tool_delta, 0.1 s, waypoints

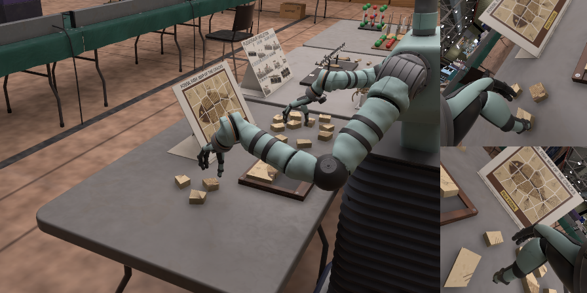R 313 689 1657, 0 100 -1, -95 0 31, 69, tips 13 -2 105, 18 80 106, 3 80 106. L -10 668 1216, 0 100 1, 68 1 -74, 51, tips 13 -7 105, 18 -71 106, 3 -70 105. Base. Camera 771, 1 44 90, 100 -2 0

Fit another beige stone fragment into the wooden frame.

R462493501500500541501t500500500i500500500m500500500 L500500500499500500501t500501500i500500500m500500500 B500500500
